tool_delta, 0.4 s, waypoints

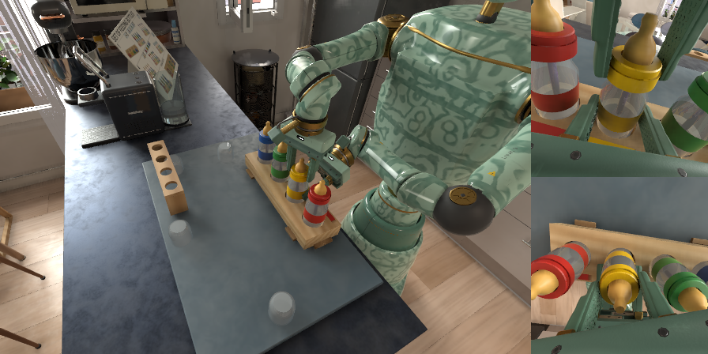R 98 432 476, 0 100 0, -75 0 66, 48. L 103 494 479, -79 34 -51, -54 0 84, 50. Base. Camera 572, 2 69 72, 100 -3 0

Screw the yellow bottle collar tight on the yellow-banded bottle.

R500499500500499498514 L500500501500499500489 B500500500
